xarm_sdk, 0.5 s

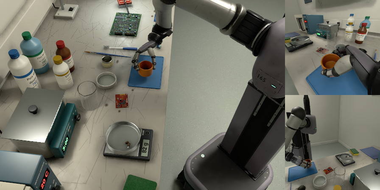R 300 -407 915, 40 65 -65, 88 -47 7, 52, tips 13 6 105, 17 70 105, 4 72 105, -10 71 102. Camera 784 201 1671, -39 -51 -77, -79 61 0
arm.set_servo_cartesian([299.8, -407.4, 915.3, 173.7, -49.5, 66.7])
arm.set_gripper_position(553)
arm.move_thumb(12.8, 5.9, 104.7)
arm.move_index(17.5, 69.5, 105.4)
arm.move_middle(3.6, 72.4, 105.1)
arm.move_ring(-10.2, 70.6, 102.3)

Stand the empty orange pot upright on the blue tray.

arm.set_servo_cartesian([286.1, -418.0, 900.2, 179.8, -51.9, 60.0])
arm.set_gripper_position(400)
arm.move_thumb(12.5, 20.0, 103.8)
arm.move_index(17.2, 62.1, 104.2)
arm.move_middle(3.2, 67.6, 104.2)
arm.move_ring(-9.9, 68.5, 102.3)
